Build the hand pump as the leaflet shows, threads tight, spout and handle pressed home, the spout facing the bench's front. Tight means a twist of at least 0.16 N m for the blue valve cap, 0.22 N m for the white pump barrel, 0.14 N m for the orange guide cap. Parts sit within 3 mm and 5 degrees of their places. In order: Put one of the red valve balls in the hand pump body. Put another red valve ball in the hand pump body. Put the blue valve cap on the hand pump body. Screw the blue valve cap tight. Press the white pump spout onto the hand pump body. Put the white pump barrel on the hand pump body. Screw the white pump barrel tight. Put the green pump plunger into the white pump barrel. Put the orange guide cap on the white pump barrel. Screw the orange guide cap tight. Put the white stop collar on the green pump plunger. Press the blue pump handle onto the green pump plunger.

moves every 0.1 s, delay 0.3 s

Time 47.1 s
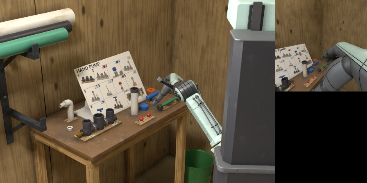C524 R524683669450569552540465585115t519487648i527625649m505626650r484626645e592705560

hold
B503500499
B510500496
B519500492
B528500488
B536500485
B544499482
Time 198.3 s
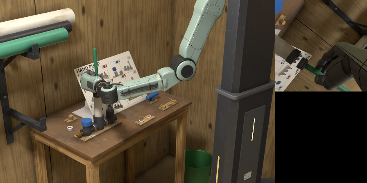C524 R449683715519499598402500519010t519540649i531568651m508569650r487551568e547659679

R500501500499500502500
R500503500499500503500
R500504500
R500505500
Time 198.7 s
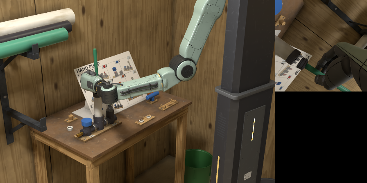C524 R449684715519500598402499519010t519540649i531568651m508569650r487551568e547659680

R500506500
R500506500
R500506501
R500505501
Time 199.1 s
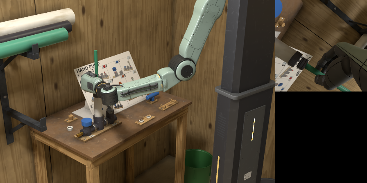C524 R449686715519501598402497519010t519540649i531568651m508569650r487551568e547659679

R501504500
R501504500
R500503500499500500500
Rt506529489i497483494r500501499
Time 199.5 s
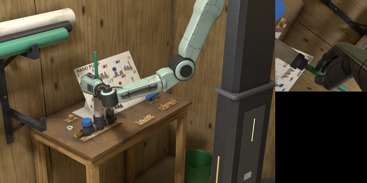C524 R449688715519501598402497519010t519540649i531568651m507569650r487551568e546659679

hold
Rt506530488i497483493
R501505500t507539482i495479490m499483491
R501508501t507540482i495478490m499482491
R501512501
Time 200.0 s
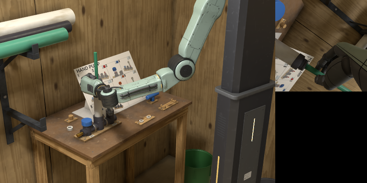C524 R449688715519502598402497519010t519540649i531568651m507569650r487552567e546659679

R501517500m500482490
R501519500
R501518501
R501514501
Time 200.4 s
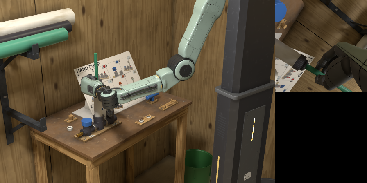C524 R449690715519502598402496519009t518540649i532567650m506569650r487552567e545658679

R501510500
R501507500t509540482i493478490
hold
hold
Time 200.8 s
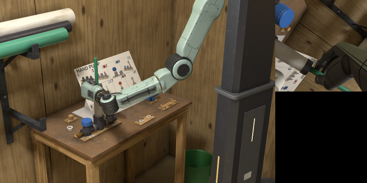C524 R449695715519501598402496519009t518540649i533567650m506569649r487552567e543657678

Rt511540481i502479491m501482491
Rt510537484m501484492
R500503501t504517495i501491497m500493497
R500504501500500500500t497500500i494500500m498500500
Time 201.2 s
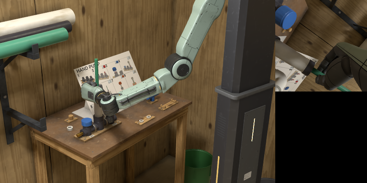C524 R449697715519502598402497519009t516540648i523568650m506569649r487552567e542657678

Rt498499500i494501500
Rm499500500
R501498500t501500499i498501499m499501499
R501493500t501500499i500503499m499502499r500499502
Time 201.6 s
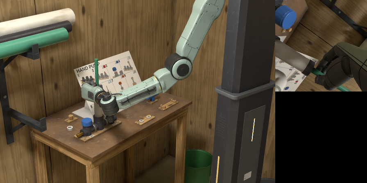C524 R449697715519502598402497519011t517539649i526569651m507570650r487552567e542657678

R501484500t502496499i501507499m500506499r500499504
R501477500t503493500i502510500m501510500r500499506
R500474499t503495501i504507501m502507501r500499506
R500472499t501499501i504503501r500499506
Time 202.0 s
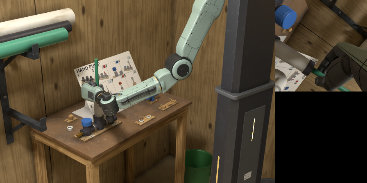C524 R449696715519502598402497519015t516537648i523571650m506571649r487551567e543657678

R500471500i504500500r500499506
R500470500t500501500i503499499r500499505
R501471499r500499503
R501473499
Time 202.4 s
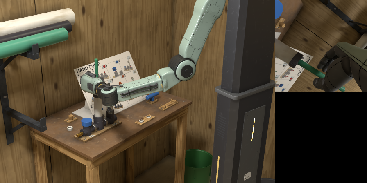C524 R449685715519502598402497519029t519532649i527580651m508580650r487550575e547659679

R500479500
R500486500
R500493500
hold
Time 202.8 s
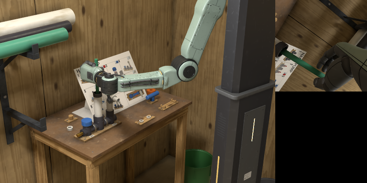C524 R449672715519502598402497519027t519533649i530579650m508580650r487548580e550660680

hold
Rt500501500i501501500m500499500
Rt500505500i501497500m500496500
R500500501t500506500m500495500
Rt500505500i500496500m500495500
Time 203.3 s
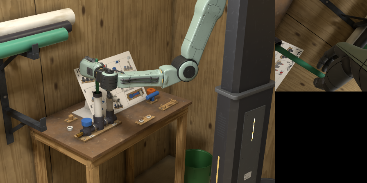C524 R449668715519502598402497519027t519533649i530579650m508580650r487548580e550660680

R500500501t500505500i500496500m500495500
Rt500505500i500496500m500495500
R500501501t500505500i500496500m500495500
Rt500500499i500496500m500500499
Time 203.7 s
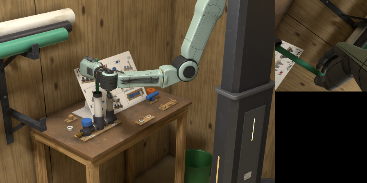C524 R449668715519502598402497519017t519538649i531575650m508574650r487548580e550660680

R500500501i500496500m500500499
R500500501t501511497i499498499m500495498
Rt503527491i498491496m500487495r500500497
Rt505539484i497485494m499482492r500500496
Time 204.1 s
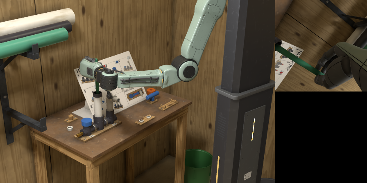C524 R449668715519502598402497519014t519539649i531571650m508573650r487548580e550660680

R500502500t506540482i497482493m498480490
R500506500r500500497
R500514500m499479490r500500497
R500524500r500500497
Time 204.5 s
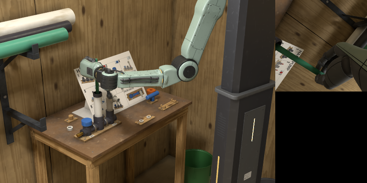C524 R449668715519502598402497519009t519543648i531571650m508572650r487548576e550660680

R500531501r500501497
R499534501r500501497
R499535500
R500535500t509539482r500501497
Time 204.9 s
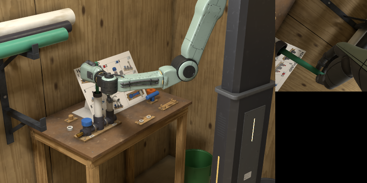C524 R449674715519501598402496519009t517543648i531570649m506571650r487549573e549660680

R500534500
R501532500
R500525501r500501498
R500518501
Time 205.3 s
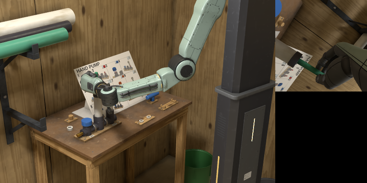C524 R449687715519501598402496519009t517543648i531570649m506571650r487550569e546659679

R500513500
R500510500
hold
hold
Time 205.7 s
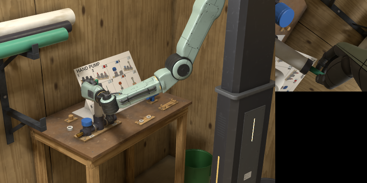C524 R449695715519501598402496519009t517542648i531570649m506571650r487551567e543657678

hold
R500503500t505521493i498491497m501489495
R500502500t500501500i500499500m500499500
R500501500t500499500i500501500m500501500
hold
R500500500t501500499i500501499m500501499
R500499500i500501500
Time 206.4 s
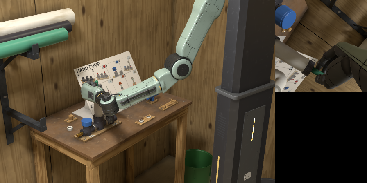C524 R449696715519501598402497519011t517541649i531571650m507572650r487551567e542657678

R499499498t501496500i500505500m499505500r500500501
R499499496t502491500i500509500m500508500r500498506
R498497490t502488500i500511500m501510500r500499507
R497496484t502492500m502507500r500499508
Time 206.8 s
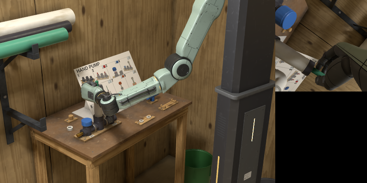C524 R449697715519502598402497519014t517539648i531573649m506574650r487551567e543657678

R496495479i500503500m502503500r500499506
R496496478r500499505
R497496483r500499503
R498498490t500501500
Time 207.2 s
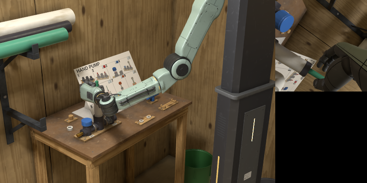C524 R448695711519502598402497519036t519529649i531583650m507583650r487550574e541656676

R499499496r500500501
hold
hold
R501494501499501501500t500496500i500504500m500504500
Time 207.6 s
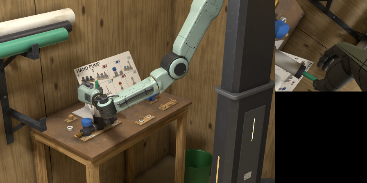C524 R447694703519502598402497519037t519528649i531584650m508584650r487548579e538654672

R502487504498502502500t500492500i500507500m500507500
R505478509496503503500t500489500i500510500m500510500
R509472514494504504500t500491500i500508500m500508500
R514470521493505505500
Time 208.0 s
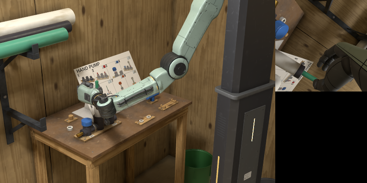C524 R447693703520502598402496520037t519528649i531585650m508585650r487549580e538654672

R518471526493506505500
R522475530493507505500
R527480535492507506500
R531486540491507507500
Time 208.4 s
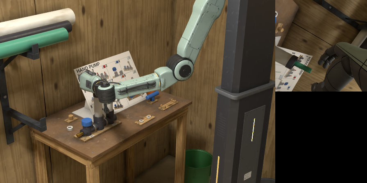C524 R451682709525513596404493526058t519517649i531595650m508595650r487549580e545658677

R534492542491507508500
R534498542492507508500
R533503542492507507500
R532507542491507507500
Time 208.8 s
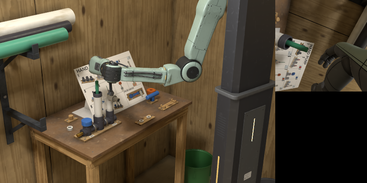C524 R463673724533528590408488537059t519517649i531595650m508596650r487549580e556662684

R531510543491507508500
R531513543491507508500
R530516543490506509500
R529518542490506509500
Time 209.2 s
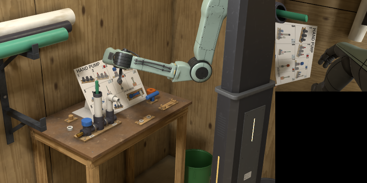C524 R478675743538545581414484549060t519517649i531595650m508596650r487549580e569665690

R528520542491506508500
R525522542491505508500
R523524542490505509500
R523525541490505509500
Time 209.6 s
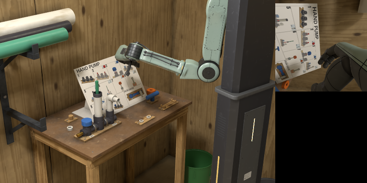C524 R492683762538562568422482560060t519517649i531595650m508596650r487549580e579666692

R521526540491505509500
R520527541490505509500
R519529542490505509500
R518531543490505509500
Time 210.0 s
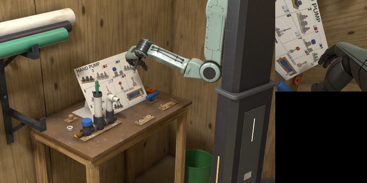C524 R503693780534577554430482569060t519517649i531595650m508596650r487549580e583666691

R516532543489505510500
R515533543489504510500
R513535543489504510500
R511535542488504509500
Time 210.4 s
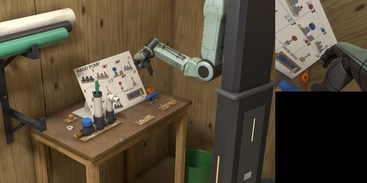C524 R511707798526588538438485577060t519517649i531595650m508596650r487549580e579666694

R509534539489504509500
R507533536490504509500
R504531532490503508500
R503528528491502507500
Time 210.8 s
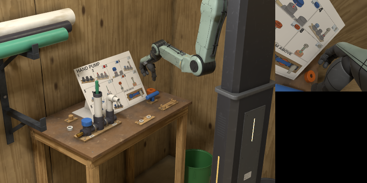C524 R517722816515597520445491583060t519517649i531595650m508596650r487549580e572664707

R502522520494502505500
R500514512496501503500
R499507506
R499502501500500501500
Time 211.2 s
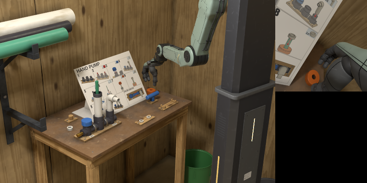C524 R519736829503600504450498587060t519517649i531595650m508596650r487549580e568659726

hold
hold
R500504500
R501509500
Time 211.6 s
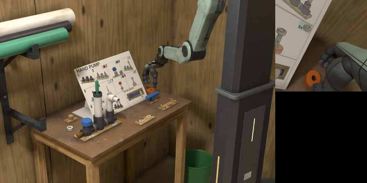C524 R519740833500600500451500587060t519517649i531595650m508596650r487549580e567656732

R501514501
R501518501
R500518500
R500515500
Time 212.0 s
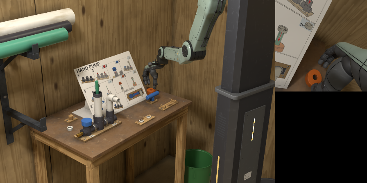C524 R519742833500600500451500587060t519517649i531595650m508596650r487549580e567656732

R500510500
R500504500
R500502499
hold
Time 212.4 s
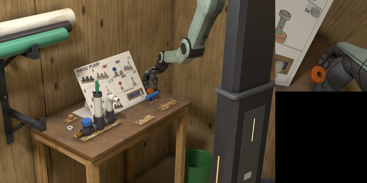C524 R519749833500600500451500587060t519517649i531595650m508596650r487549580e565654737

hold
Rt500504500i500499500m500498500
Rt500507500i500495500m500495500
Rm500495500
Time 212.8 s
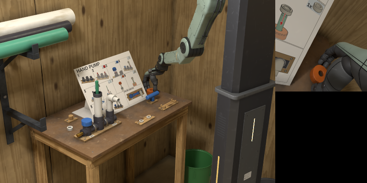C524 R519751833500600500451500587060t519517649i531595650m508596650r487549580e565653737

R500500500500501500500t500505500i500495500m500495500
Rt500499500i500496500m500495500
Ri500496501m500500499
R500501501t501506499i500499500m500497499
Rt502520497i499495499m500493498r500500497
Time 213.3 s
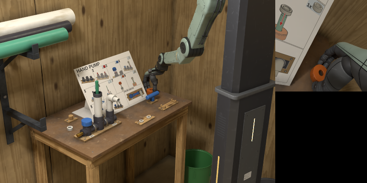C524 R519751833500600500452500588049t519522649i531591650m508591650r487549580e565653737

Rt503530493i499490497m499487496r500500496
Rt502530492i498487497m499485496
R501498499t502530492i498485497m499483495r500500497
R501494499500499500500r500500497
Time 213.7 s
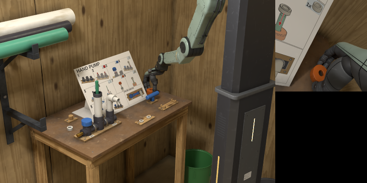C524 R519751833500600500452500588047t520523648i531589650m508590650r487549579e565653738

R500486499500498500500r500500497
R500478497499496500500r500500497
R500469491498492502500t501530492m500484496r500501497
R501464485498489503500
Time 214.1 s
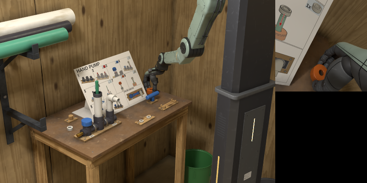C524 R520750833500600500451500587045t520525648i531589650m507589649r487549574e565654737

R500461479498486503500r500501497
R498460473497483504500
R496461469497482504500
R494462467497482504500r500502498
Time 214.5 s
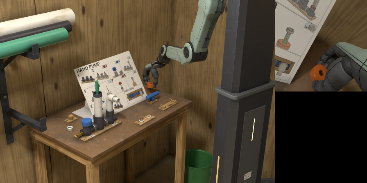C524 R520737829498600498442500581045t520525648i530589650m507589650r487549571e569658729

R491463465498482504500
R489464464498482503500
R487466463498481503500
R485468463499481503500
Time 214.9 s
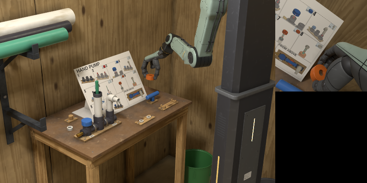C524 R518719815493600495423498563045t519525648i530588650m507589650r487550568e573661721

R482469463499482503500
R479471461499482503500
R477473460500481503500
R476475461501481502500
